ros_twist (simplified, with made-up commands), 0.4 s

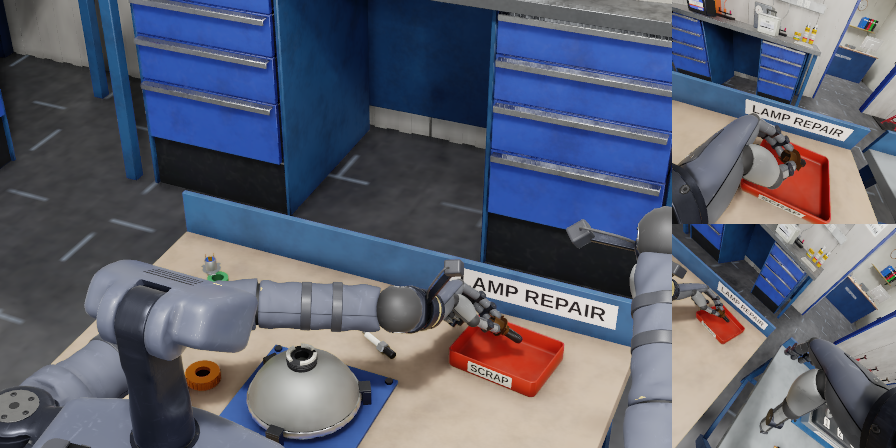R 450 -499 320, 0 0 -100, 100 0 0, 96, tips 15 -12 123, 21 106 124, 4 106 125, -13 107 122, -28 104 102. L 660 -260 90, 26 -72 -64, -94 -34 0, 13, tips 16 -32 124, 23 -59 126, 6 -60 125, -10 -43 56, -22 -42 51. Camera -762 -521 1251, 78 29 -56, 33 -94 -3

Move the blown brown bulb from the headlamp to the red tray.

right_twist: {linear: {x: 0.000, y: 0.000, z: 0.000}, angular: {x: 0.00, y: 0.00, z: 0.00}}
right_gripper: {position: 0.096}
right_thumb: {thumb_x: 0.000, thumb_y: 0.000, thumb_z: 0.000}
right_index: {index_x: 0.000, index_y: 0.000, index_z: 0.000}
right_middle: {middle_x: 0.000, middle_y: 0.000, middle_z: 0.000}
right_ring: {ring_x: 0.000, ring_y: 0.000, ring_z: 0.000}
right_little: {little_x: 0.000, little_y: 0.000, little_z: 0.000}
left_twist: {linear: {x: -0.001, y: 0.000, z: -0.077}, angular: {x: 0.00, y: 0.00, z: 0.00}}
left_gripper: {position: 0.000}
left_thumb: {thumb_x: 0.000, thumb_y: 0.000, thumb_z: 0.000}
left_index: {index_x: 0.000, index_y: 0.000, index_z: 0.000}
left_middle: {middle_x: 0.000, middle_y: 0.000, middle_z: 0.000}
left_ring: {ring_x: 0.000, ring_y: 0.000, ring_z: 0.000}
left_little: {little_x: 0.000, little_y: 0.000, little_z: 0.000}
